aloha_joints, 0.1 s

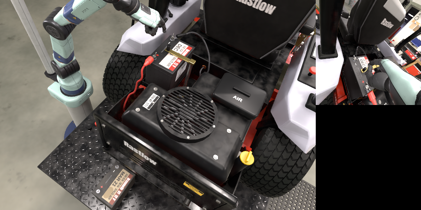R joints 12 20 24 29 15 99 -23, 505 92 1393, -2 10 -100, 77 64 5, 0, tips 33 78 94, 28 109 121, 5 40 64, -9 38 58, -22 37 54. Camera 859 -480 1929, -23 50 -83, 84 54 9
[0.211, 0.356, 0.423, 0.498, 0.264, 1.733, -0.399, 0.00, 0.033, 0.078, 0.094, 0.028, 0.109, 0.121, 0.005, 0.040, 0.064, -0.009, 0.038, 0.058, -0.022, 0.037, 0.054]

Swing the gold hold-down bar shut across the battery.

[0.380, 0.270, 0.439, 0.563, 0.395, 1.746, -0.468, 0.00, 0.033, 0.079, 0.094, 0.028, 0.109, 0.121, 0.005, 0.040, 0.064, -0.010, 0.038, 0.059, -0.021, 0.038, 0.055]
